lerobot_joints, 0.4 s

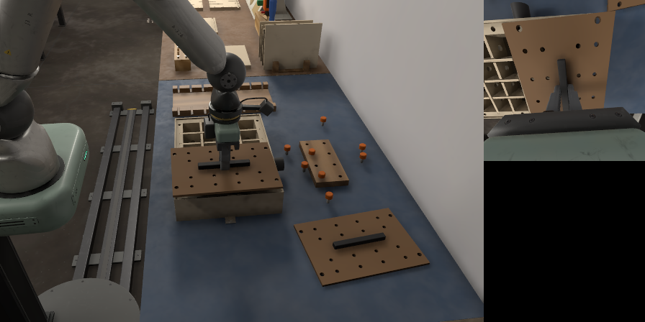R joints 10 25 8 117 -4 40 0, 479 -19 876, -3 2 -100, 1 -100 -2, 14. Torso joints 482. Base. Camera 402 -780 1458, 12 79 -60, 99 -14 1
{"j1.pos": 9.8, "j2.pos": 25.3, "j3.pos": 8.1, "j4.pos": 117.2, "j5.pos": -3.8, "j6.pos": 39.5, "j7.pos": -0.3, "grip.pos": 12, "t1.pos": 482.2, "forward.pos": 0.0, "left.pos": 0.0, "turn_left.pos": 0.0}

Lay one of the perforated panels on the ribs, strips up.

{"j1.pos": 5.9, "j2.pos": 27.6, "j3.pos": 7.6, "j4.pos": 116.8, "j5.pos": -3.9, "j6.pos": 37.5, "j7.pos": 5.2, "grip.pos": 0, "t1.pos": 482.3, "forward.pos": 0.0, "left.pos": 0.0, "turn_left.pos": 0.0}
